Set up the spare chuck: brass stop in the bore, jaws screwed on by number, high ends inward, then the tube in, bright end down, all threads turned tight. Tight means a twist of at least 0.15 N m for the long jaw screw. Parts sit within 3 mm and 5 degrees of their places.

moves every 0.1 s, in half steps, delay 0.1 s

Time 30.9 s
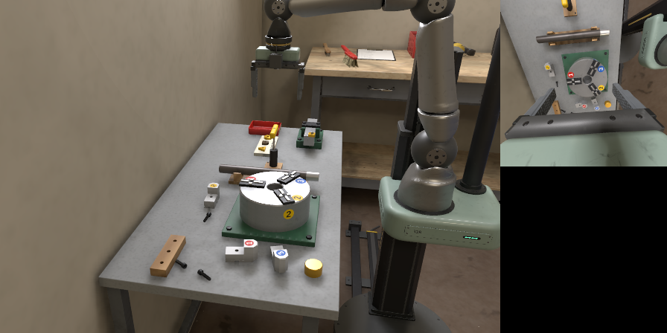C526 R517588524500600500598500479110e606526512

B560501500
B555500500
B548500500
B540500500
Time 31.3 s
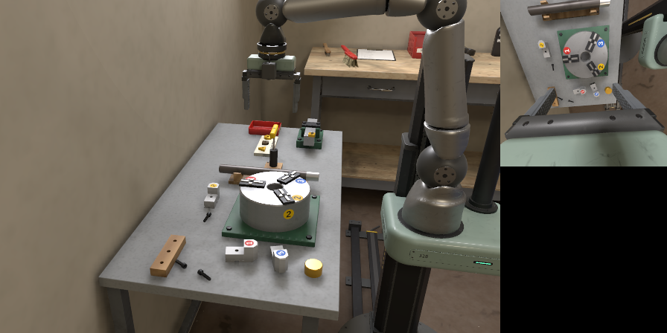C526 R512588500500600500598500479110e602526488

B531500500
B522501500
B511501500
hold
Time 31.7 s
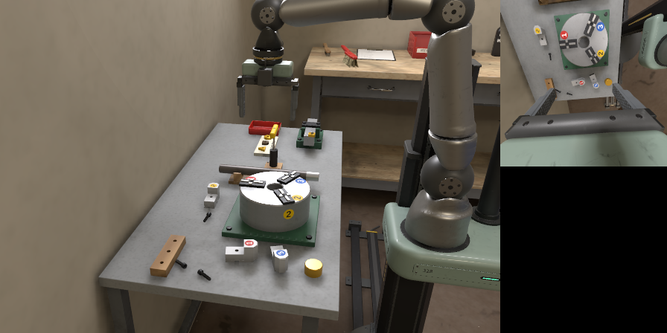C526 R510588489500600500598500479110e600526478

hold
hold
hold
hold
R510520485500508500500
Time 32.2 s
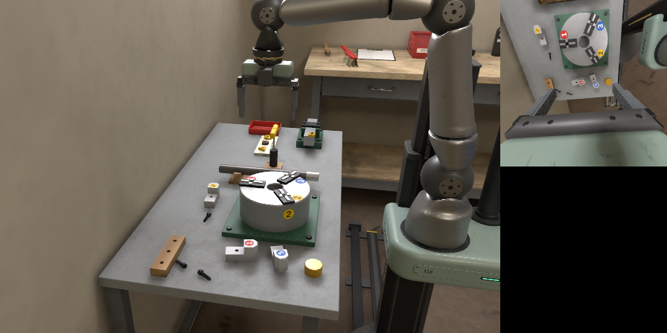C526 R510588490500600500598500479110e600526478

R522542468500518500500
R531562457500526500500
R535574453500532500460
R535580450500536500460
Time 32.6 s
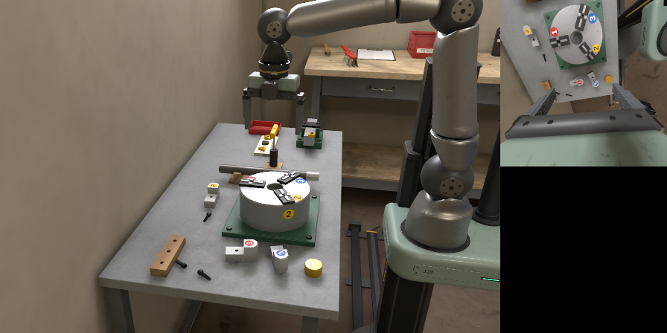C526 R516601481500600500592500461101e605526476

R535580450500536500460
R534578454500536500488
R534576454500536500500
R532574456500536500500
